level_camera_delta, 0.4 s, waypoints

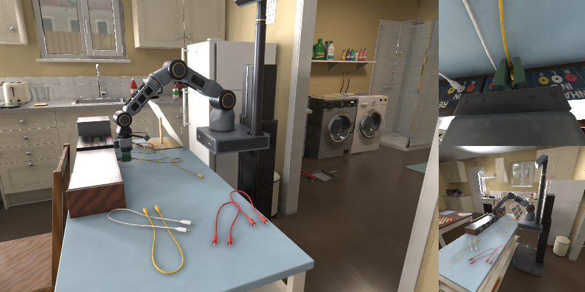R -431 424 1227, 1 100 0, 40 0 -92, 11. Base. Camera 472, 0 28 96, 100 -1 0

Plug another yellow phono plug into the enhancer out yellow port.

R491500496500500500490 B500500500
